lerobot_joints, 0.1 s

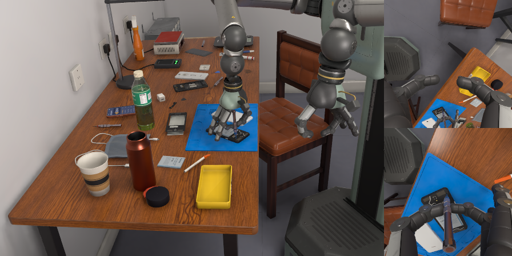R joints 102 24 -110 103 -73 7 165, 502 -96 62, -1 0 -100, 100 6 -1, 5, tips 0 -13 129, 23 81 144, 0 10 131, -23 81 144. L joints 137 55 -123 125 -77 14 -25, 473 287 217, 18 1 -98, 98 -2 18, 26, tips 0 23 129, 23 -102 129, 0 -21 131, -23 -102 129. Torso joints 630. Base. Camera 1066 996 770, -30 -81 -49, -92 39 -8
{"right_j1.pos": 102.0, "right_j2.pos": 23.6, "right_j3.pos": -110.3, "right_j4.pos": 102.9, "right_j5.pos": -72.7, "right_j6.pos": 7.4, "right_j7.pos": 165.2, "right_grip.pos": 4, "right_thumb_x.pos": 0.0, "right_thumb_y.pos": -13.1, "right_thumb_z.pos": 128.8, "right_index_x.pos": 23.0, "right_index_y.pos": 81.0, "right_index_z.pos": 144.3, "right_middle_x.pos": 0.0, "right_middle_y.pos": 9.7, "right_middle_z.pos": 130.7, "right_ring_x.pos": -23.0, "right_ring_y.pos": 81.0, "right_ring_z.pos": 144.3, "left_j1.pos": 136.9, "left_j2.pos": 55.2, "left_j3.pos": -123.2, "left_j4.pos": 125.2, "left_j5.pos": -77.0, "left_j6.pos": 14.4, "left_j7.pos": -25.3, "left_grip.pos": 21, "left_thumb_x.pos": 0.0, "left_thumb_y.pos": 23.1, "left_thumb_z.pos": 129.1, "left_index_x.pos": 23.0, "left_index_y.pos": -102.4, "left_index_z.pos": 129.1, "left_middle_x.pos": 0.0, "left_middle_y.pos": -20.7, "left_middle_z.pos": 131.1, "left_ring_x.pos": -23.0, "left_ring_y.pos": -102.3, "left_ring_z.pos": 129.3, "t1.pos": 630.3, "forward.pos": 0.0, "left.pos": 0.0, "turn_left.pos": 0.0}

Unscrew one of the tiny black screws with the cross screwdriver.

{"right_j1.pos": 101.7, "right_j2.pos": 23.4, "right_j3.pos": -110.6, "right_j4.pos": 102.6, "right_j5.pos": -72.4, "right_j6.pos": 7.1, "right_j7.pos": 164.0, "right_grip.pos": 0, "right_thumb_x.pos": 0.0, "right_thumb_y.pos": 7.2, "right_thumb_z.pos": 114.6, "right_index_x.pos": 23.0, "right_index_y.pos": 81.5, "right_index_z.pos": 143.9, "right_middle_x.pos": 0.0, "right_middle_y.pos": -23.3, "right_middle_z.pos": 94.9, "right_ring_x.pos": -23.0, "right_ring_y.pos": 81.5, "right_ring_z.pos": 143.9, "left_j1.pos": 136.8, "left_j2.pos": 55.1, "left_j3.pos": -123.3, "left_j4.pos": 125.2, "left_j5.pos": -76.9, "left_j6.pos": 14.4, "left_j7.pos": -25.3, "left_grip.pos": 21, "left_thumb_x.pos": 0.0, "left_thumb_y.pos": 23.6, "left_thumb_z.pos": 129.2, "left_index_x.pos": 23.0, "left_index_y.pos": -102.1, "left_index_z.pos": 129.1, "left_middle_x.pos": 0.0, "left_middle_y.pos": -20.9, "left_middle_z.pos": 131.0, "left_ring_x.pos": -23.0, "left_ring_y.pos": -102.4, "left_ring_z.pos": 129.3, "t1.pos": 630.2, "forward.pos": 0.0, "left.pos": 0.0, "turn_left.pos": 0.0}
